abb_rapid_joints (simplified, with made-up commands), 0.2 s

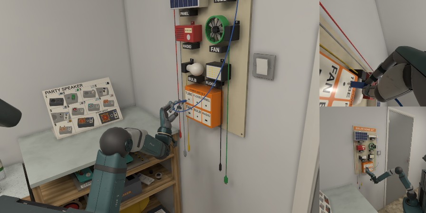R joints 7 24 106 -89 -89, 684 -114 1051, 45 -67 60, 48 74 47, 0, tips 14 38 125, 16 54 126, 6 45 63. Torso joints 309. Base. Camera -365 -377 1454, 88 30 -36, 30 -95 -7
MoveAbsJ [7.4,24.2,105.9,-89.3,-88.7], v10, fine, tool0;
g_MoveTo 0.0;
Set_thumb [14.5,37.9,124.6];
Set_index [16.5,54.4,125.6];
Set_middle [6.4,45.1,63.1];
Set_torso [309.2];
Set_base [0.0,0.0,0.0];

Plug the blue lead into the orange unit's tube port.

MoveAbsJ [7.5,24.5,105.5,-89.2,-89.0], v10, fine, tool0;
g_MoveTo 0.5;
Set_thumb [15.7,48.3,121.3];
Set_index [18.1,44.4,122.2];
Set_middle [6.4,45.1,63.0];
Set_base [-0.2,0.0,0.0];
